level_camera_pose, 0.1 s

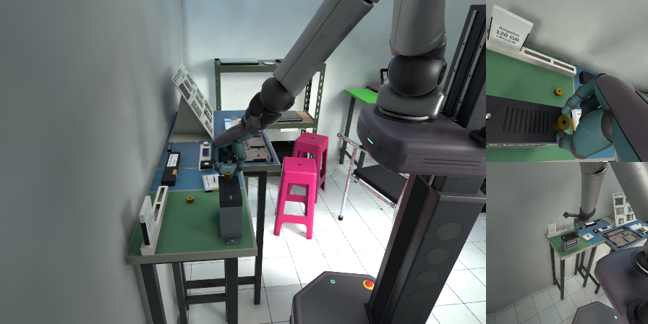R -35 370 645, 0 100 0, -96 0 29, 13, tips 9 27 124, 17 66 125, 7 45 63, -10 43 56, -22 42 51. Base. Camera 502, 0 47 88, 100 -1 0
R491592411500600500404500529013t500500500i500500500m500500500r500500500l500500500 B500500500

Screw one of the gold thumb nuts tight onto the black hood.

R491592411500600500404500530019t505496500i499504500m500499505r500499504l500499504
